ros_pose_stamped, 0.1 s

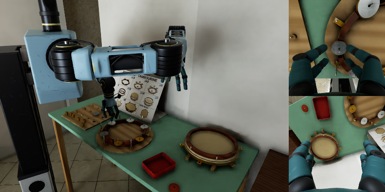R 522 -126 363, 0 0 -100, 0 100 0, 112, tips 19 -66 131, 19 66 131, -19 66 131, -19 -66 131. L 312 214 77, 1 -1 -100, 35 -94 1, 40, tips 18 28 131, 19 -28 131, -19 -28 131, -19 28 131. Base. Camera 8 -817 651, 43 82 -38, 89 -46 0
right_pose: {position: {x: 0.5222, y: -0.1263, z: 0.3634}, orientation: {x: 0.000, y: -1.000, z: 0.000, w: 0.002}}
right_gripper: {position: 0.1117}
right_thumb: {thumb_x: 0.0186, thumb_y: -0.0659, thumb_z: 0.1312}
right_index: {index_x: 0.0186, index_y: 0.0657, index_z: 0.1312}
right_middle: {middle_x: -0.0186, middle_y: 0.0657, middle_z: 0.1312}
right_ring: {ring_x: -0.0186, ring_y: -0.0657, ring_z: 0.1312}
left_pose: {position: {x: 0.3117, y: 0.2144, z: 0.0772}, orientation: {x: 0.984, y: 0.176, z: 0.004, w: 0.004}}
left_gripper: {position: 0.0398}
left_thumb: {thumb_x: 0.0184, thumb_y: 0.0278, thumb_z: 0.1305}
left_index: {index_x: 0.0186, index_y: -0.0282, index_z: 0.1309}
left_middle: {middle_x: -0.0186, middle_y: -0.0282, middle_z: 0.1310}
left_ring: {ring_x: -0.0186, ring_y: 0.0282, ring_z: 0.1309}
base: {forward: 0.0000, left: 0.0000, turn_left: 0.000}

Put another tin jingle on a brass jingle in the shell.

right_pose: {position: {x: 0.5217, y: -0.1259, z: 0.3637}, orientation: {x: 0.000, y: -1.000, z: 0.001, w: 0.001}}
left_pose: {position: {x: 0.2991, y: 0.2678, z: 0.1017}, orientation: {x: 0.984, y: 0.176, z: 0.000, w: 0.000}}
left_middle: {middle_x: -0.0186, middle_y: -0.0280, middle_z: 0.1310}
left_ring: {ring_x: -0.0186, ring_y: 0.0293, ring_z: 0.1312}
base: {forward: 0.0000, left: -0.0001, turn_left: 0.000}
